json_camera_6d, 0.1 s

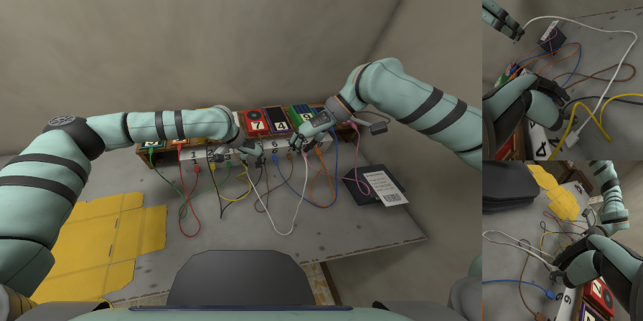R 169 -30 447, 0 59 81, -99 11 -8, 8, tips 13 27 104, 20 47 106, 5 48 105. L 36 13 547, -1 58 81, -100 3 -3, 25, tips 13 -21 104, 20 -58 105, 5 -58 105. Base. Head 0 48. Camera 537, 0 -59 -81
{"right": {"position": [0.169, -0.030, 0.447], "rotation": [0.141, 0.800, -0.584, -0.990, 0.114, -0.083], "gripper": 0.008, "thumb": [0.013, 0.027, 0.104], "index": [0.020, 0.047, 0.106], "middle": [0.005, 0.048, 0.105]}, "left": {"position": [0.036, 0.013, 0.547], "rotation": [0.040, 0.813, -0.581, -0.999, 0.030, -0.028], "gripper": 0.025, "thumb": [0.013, -0.021, 0.104], "index": [0.020, -0.058, 0.105], "middle": [0.005, -0.058, 0.105]}, "base": [0.000, 0.000, 0.000], "head": [-0.001, 0.839]}

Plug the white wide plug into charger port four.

{"right": {"position": [0.167, -0.036, 0.457], "rotation": [0.146, 0.799, -0.584, -0.989, 0.118, -0.086], "gripper": 0.000, "thumb": [0.015, 0.044, 0.098], "index": [0.018, 0.037, 0.101], "middle": [0.005, 0.042, 0.102]}, "left": {"position": [0.036, 0.003, 0.529], "rotation": [0.032, 0.807, -0.589, -0.999, 0.027, -0.016], "gripper": 0.025, "thumb": [0.013, -0.020, 0.104], "index": [0.020, -0.058, 0.105], "middle": [0.005, -0.058, 0.105]}, "base": [0.000, 0.000, 0.000], "head": [-0.001, 0.838]}
